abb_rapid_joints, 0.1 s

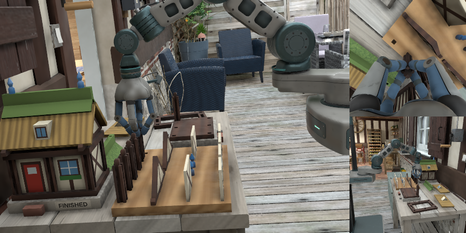R joints 34 -38 42 81 0 57 -82, 659 -54 123, 0 0 -100, 5 100 0, 14, tips 0 -16 157, 16 0 157, 0 17 157, -17 0 156. Torso joints 585. Base. Camera 459 1105 460, 7 -96 -25, -99 -5 -10
MoveAbsJ [33.9,-38.5,41.8,80.9,-0.5,57.1,-82.3], vmax, fine, tool0;
g_MoveTo 14.5;
Set_thumb [0.0,-16.4,156.8];
Set_index [16.4,0.0,157.3];
Set_middle [0.0,17.0,156.9];
Set_ring [-17.2,0.0,156.3];
Set_torso [585.2];
Set_base [0.0,0.0,0.0];

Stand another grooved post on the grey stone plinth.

MoveAbsJ [33.6,-38.0,40.0,80.2,-0.5,59.6,-82.4], vmax, fine, tool0;
g_MoveTo 0.5;
Set_thumb [0.0,-2.6,149.5];
Set_index [-6.0,0.0,144.5];
Set_middle [0.0,-3.8,144.7];
Set_ring [2.2,0.0,145.3];
